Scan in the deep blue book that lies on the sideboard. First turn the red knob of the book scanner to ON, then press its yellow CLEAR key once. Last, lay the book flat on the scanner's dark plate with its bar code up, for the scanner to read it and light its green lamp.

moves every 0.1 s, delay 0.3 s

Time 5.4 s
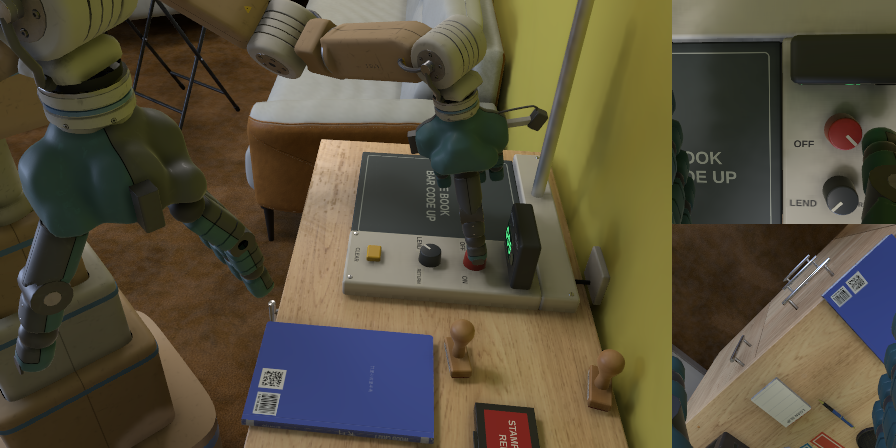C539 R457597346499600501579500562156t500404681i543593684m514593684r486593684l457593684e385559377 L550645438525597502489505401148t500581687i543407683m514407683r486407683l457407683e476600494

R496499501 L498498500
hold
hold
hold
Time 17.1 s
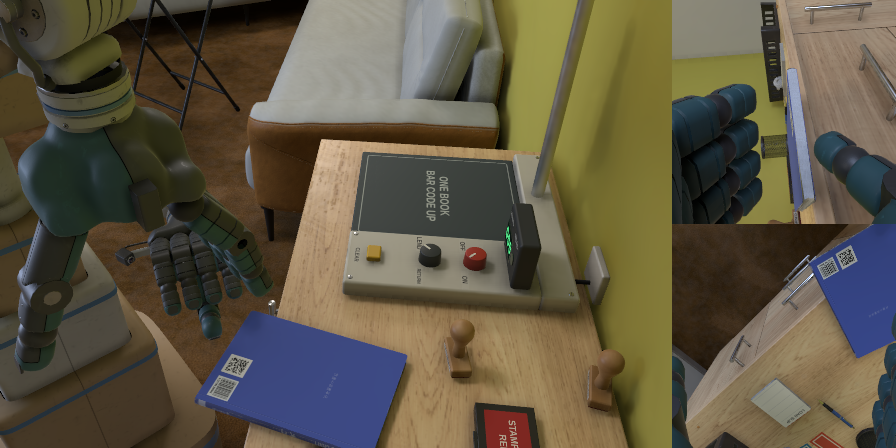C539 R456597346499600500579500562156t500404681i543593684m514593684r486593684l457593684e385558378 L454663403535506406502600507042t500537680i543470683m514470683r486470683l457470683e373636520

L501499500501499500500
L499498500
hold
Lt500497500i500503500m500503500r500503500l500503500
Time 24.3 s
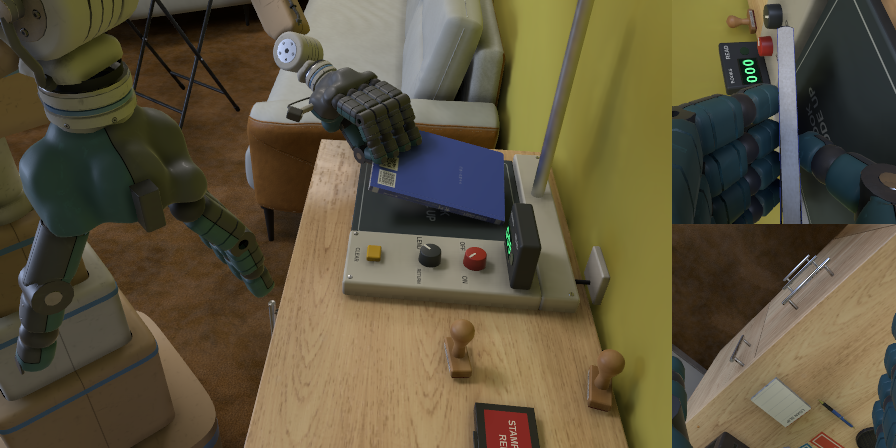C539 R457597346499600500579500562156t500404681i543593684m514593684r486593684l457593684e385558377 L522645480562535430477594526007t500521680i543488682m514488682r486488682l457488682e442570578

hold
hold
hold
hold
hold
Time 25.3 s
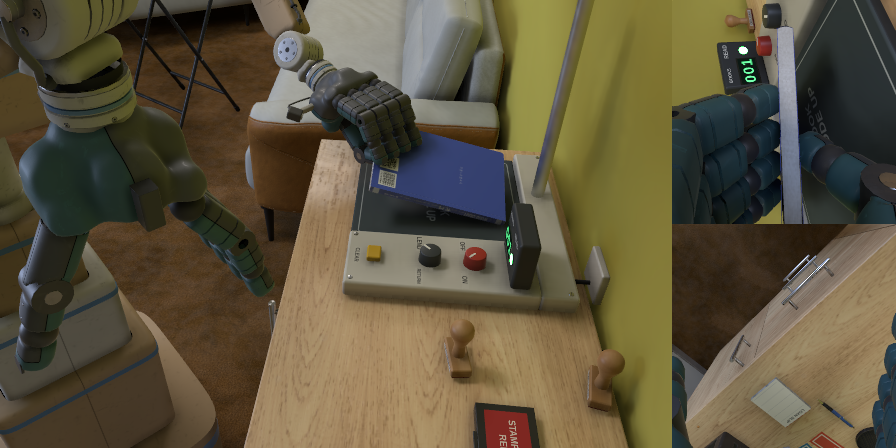C539 R457597346499600500579500562156t500404681i543593684m514593684r486593684l457593684e385558377 L523645479562536430476593526008t500521680i543487682m514487682r486487682l457487682e442569578

L499494496504500504500t500501499i500497500m500497500r500497500l500497500
L499494496505501503500t500507499i500489500m500490500r500490500l500490500
L500494497505500503500t500513498i500487499m500484500r500484500l500484500
L500494497505500504500t500520498i500477500m500483501r500483501l500483501
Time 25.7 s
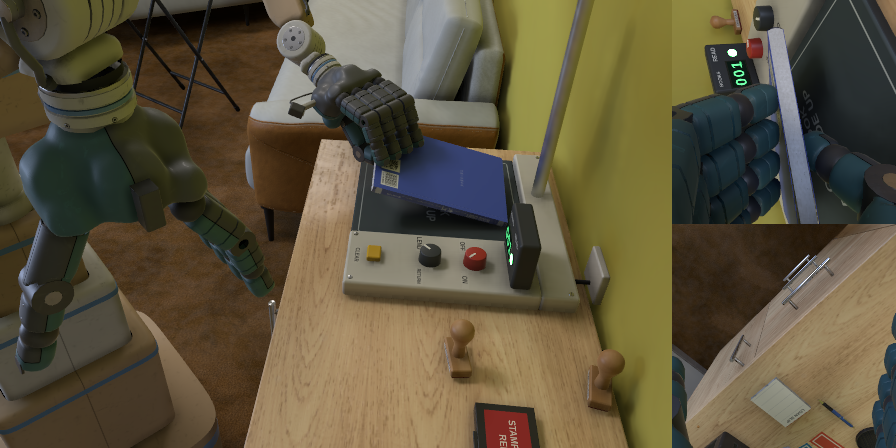C539 R457597346499600500579500562156t500404681i543593684m514593684r486593684l457593684e385558377 L523644478560544433470590532014t500525681i543485683m514485683r486485683l457485683e448562576

L499494497505500504500t500525498i500476500m500481501r500481501l500481501
L499493497505500504500t500529497i500478501m500479501r500479501l500479501
L498493498504500504500t500531496i500479500m500479500r500479500l500479500
L494493499503500503500t500532495i500480500m500480500r500480500l500480500
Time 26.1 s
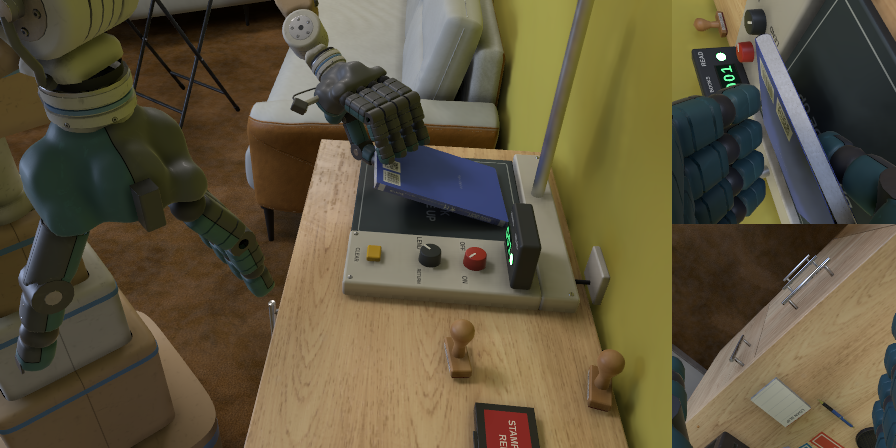C539 R457597346499600500579500562156t500404681i543593684m514593684r486593684l457593684e385558377 L523644475557552436465585539044t500539680i543469683m514469683r486469683l457469683e454554572

L490494501503500502500t500533495i500481500m500481500r500481500l500481500
L486495502t500528495i500485500m500485500r500485500l500485500
L483495503
L479493502499500499500t500509499
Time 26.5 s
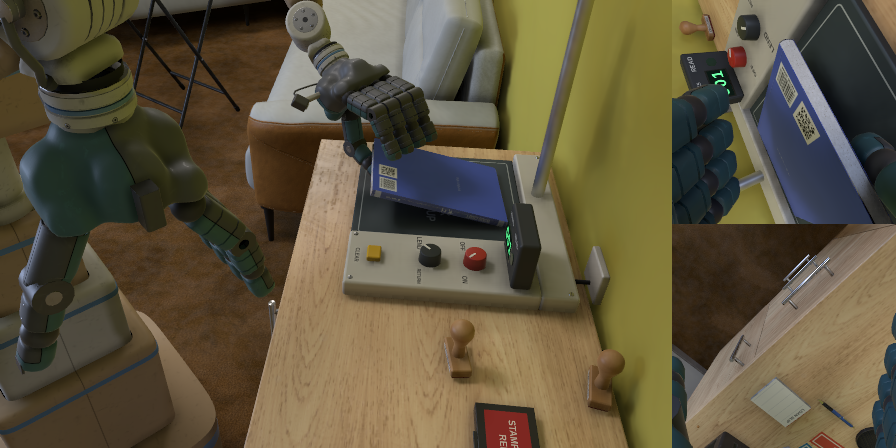C539 R457597346499600500579500562156t500404681i543593684m514593684r486593684l457593684e385559377 L522643474554558439461581543099t500571677i543445684m514445684r486445684l457445684e460545566

L474492501497500498500t500489505
L465491501494500495500t500483506
L459491503492501493500t500481506
L456493505491501492500t500486504
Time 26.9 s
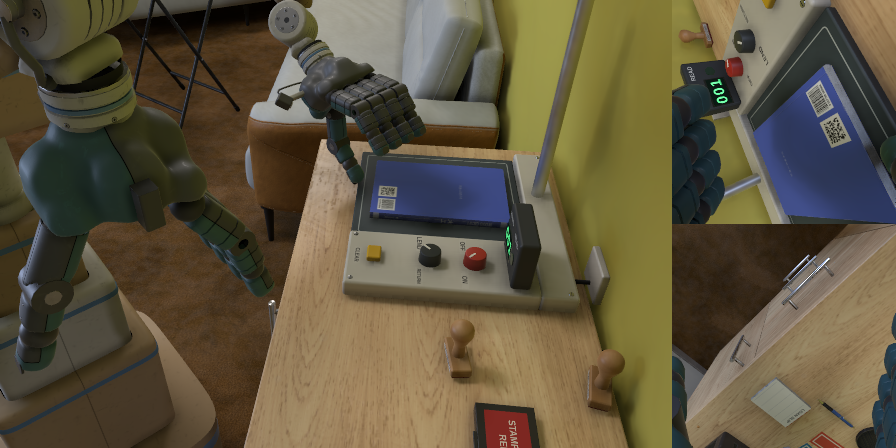C539 R457597346499600500579500562156t500404681i543593684m514593684r486593684l457593684e385558377 L515642474554558439461582543131t500591674i543434684m514434684r486434684l457434684e463537561

R497498502 L457495505490500491500t500491502
L462496504491500492500
L470497503493501495500
L481499501496501497500
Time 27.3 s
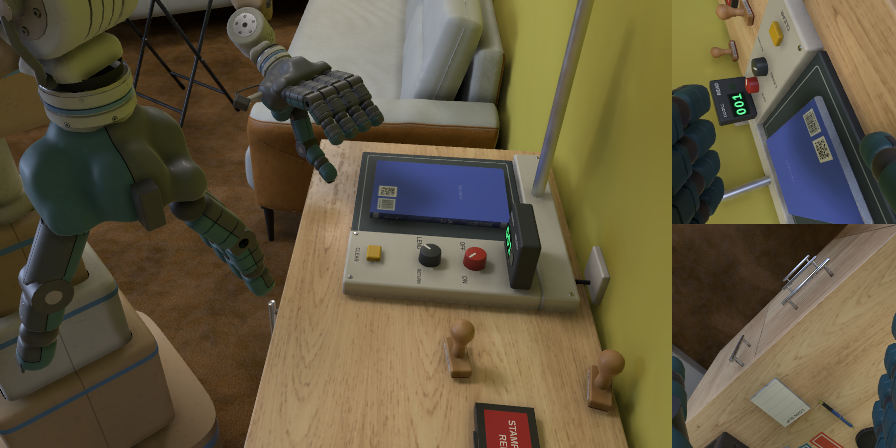C539 R457597346499600501579500562156t500404681i543593684m514593684r486593684l457593684e385558377 L498640475560544433471590533115t500575680i543434684m514434684r486434684l457434684e450549575

L492500500
R498499501
L499499500
hold
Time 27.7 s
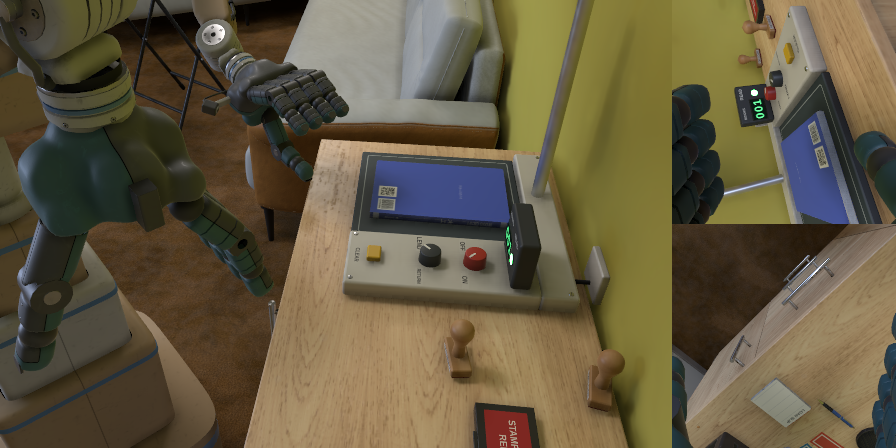C539 R456597346499600501579500562156t500404681i543593684m514593684r486593684l457593684e385557377 L487638476563533430478594525112t500571681i543433684m514433684r486433684l457433684e424569587

hold
hold
hold
hold
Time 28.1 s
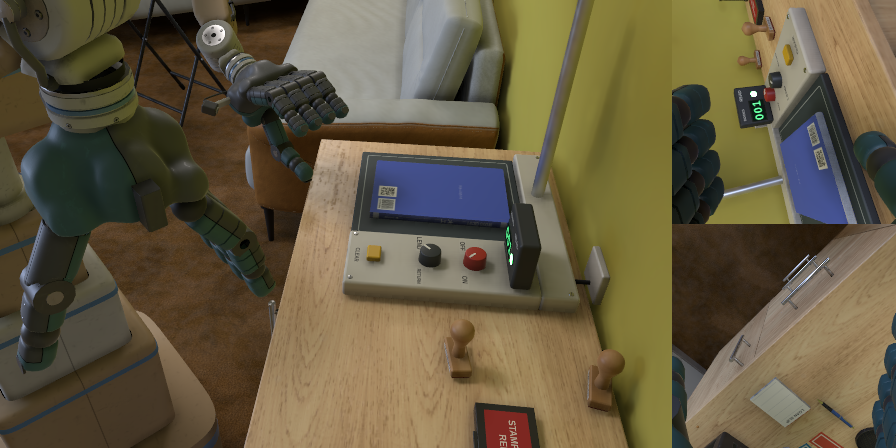C539 R457597346499600500578500562156t500404681i543593684m514593684r486593684l457593684e385558377 L487639476563533430478594525112t500571681i543433684m514433684r486433684l457433684e423570587

hold
hold
hold
hold
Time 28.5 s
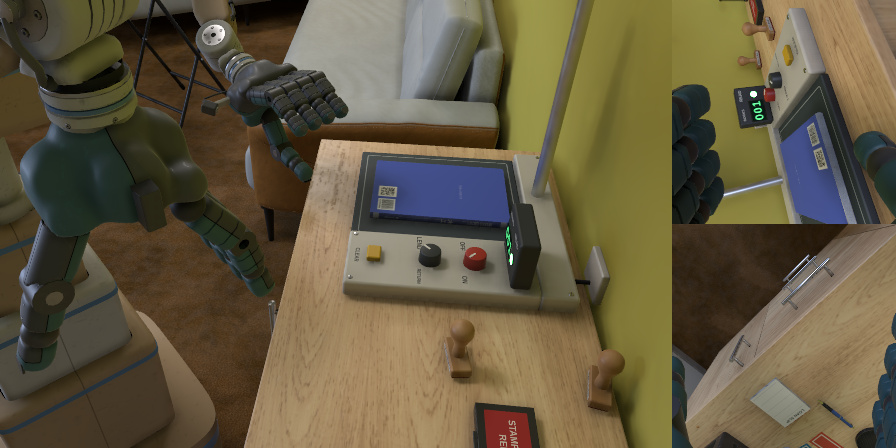C539 R457597346499600500579500562156t500404681i543593684m514593684r486593684l457593684e385558377 L487639476563534430478594525112t500571681i543433684m514433684r486433684l457433684e423570587

hold
hold
hold
hold
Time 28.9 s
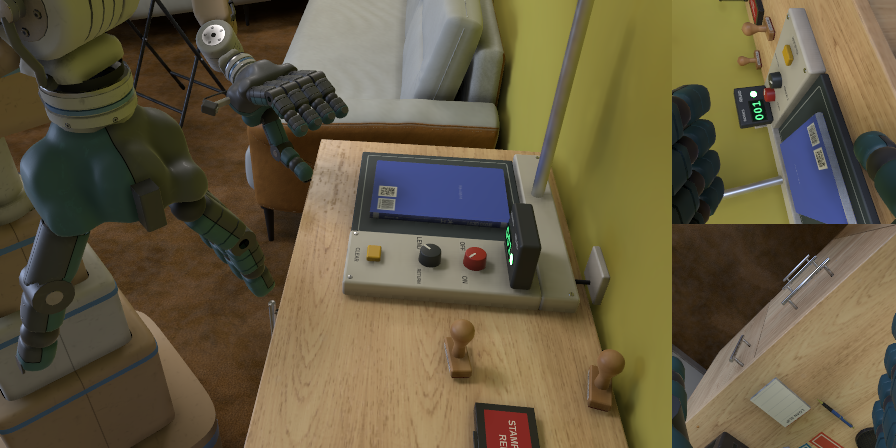C539 R457597346499600500579500562156t500404681i543593684m514593684r486593684l457593684e385558377 L487639476563533430478594525112t500571681i543433684m514433684r486433684l457433684e423570587

done
